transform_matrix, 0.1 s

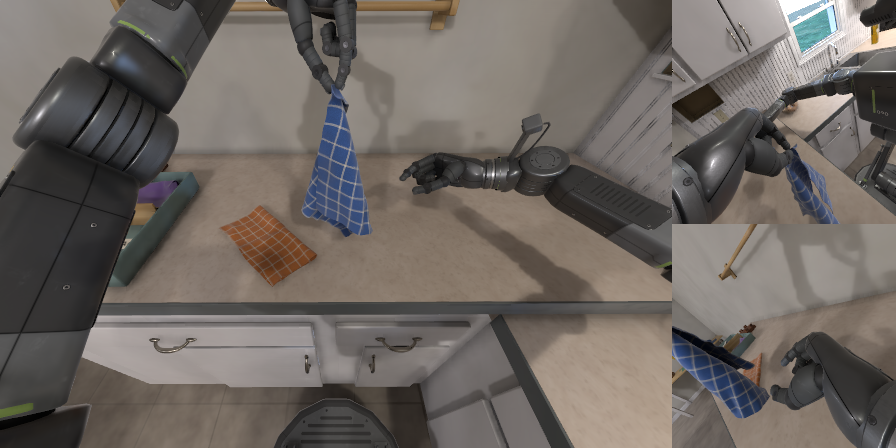R 501 -165 165, -28 90 -34, 95 30 0, 21, tips 15 22 124, 15 72 126, 6 44 74, -10 41 66, -21 39 59. L 445 1 365, -33 -20 -92, 32 89 -31, 0, tips 15 -40 123, 16 -55 124, 7 -45 63, -10 -43 56, -22 -42 51. Base. Head 0 42. Camera 91 -2 436, 72 0 -69, 0 -100 0
right matrix: -0.102 0.953 -0.285 0.501 0.319 0.303 0.898 -0.165 0.942 0.001 -0.335 0.165; gripper: 0.021; thumb: 0.015 0.022 0.124; index: 0.015 0.072 0.126; middle: 0.006 0.044 0.074; ring: -0.010 0.041 0.066; little: -0.021 0.039 0.059
left matrix: -0.887 0.323 -0.329 0.445 0.400 0.894 -0.203 0.001 0.229 -0.312 -0.922 0.365; gripper: 0.000; thumb: 0.015 -0.040 0.123; index: 0.016 -0.055 0.124; middle: 0.007 -0.045 0.063; ring: -0.010 -0.043 0.056; little: -0.022 -0.042 0.051
base: 0.000 0.000 0.000
head: 0.001 0.733

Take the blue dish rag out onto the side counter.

right matrix: -0.126 0.926 -0.355 0.515 0.301 0.377 0.876 -0.147 0.945 0.003 -0.326 0.165; gripper: 0.020; thumb: 0.015 0.023 0.124; index: 0.015 0.071 0.126; little: -0.021 0.039 0.060
left matrix: -0.887 0.323 -0.330 0.446 0.400 0.894 -0.202 0.001 0.230 -0.312 -0.922 0.365; thumb: 0.017 -0.052 0.118; index: 0.018 -0.044 0.120; little: -0.021 -0.041 0.052
